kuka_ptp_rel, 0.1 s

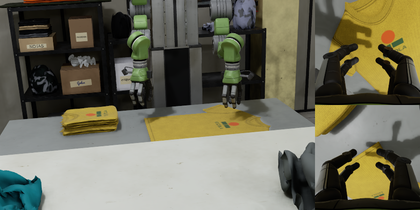R joints 7 -29 55 77 133 130 -20, 408 -241 99, -1 0 -100, -83 56 1, 43, tips 18 -31 146, 18 28 146, -18 28 146, -18 -28 146. L joints -8 13 -6 99 130 135 -76, 477 141 74, 0 0 -100, 83 -56 0, 45, tips 18 31 146, 18 -30 146, -18 -30 146, -18 29 146. Torso joints 775. Base. Camera 2211 -393 628, -95 11 -29, 13 99 -5

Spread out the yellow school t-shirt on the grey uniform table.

R: PTP_REL {A1 -0.62, A2 1.14, A3 -0.99, A4 -1.17, A5 1.15, A6 -1.59, A7 -2.23}
R: GRIP(47.0)
L: PTP_REL {A1 0.80, A2 -0.80, A3 -0.18, A4 0.51, A5 0.61, A6 -0.92, A7 3.69}
L: GRIP(47.3)
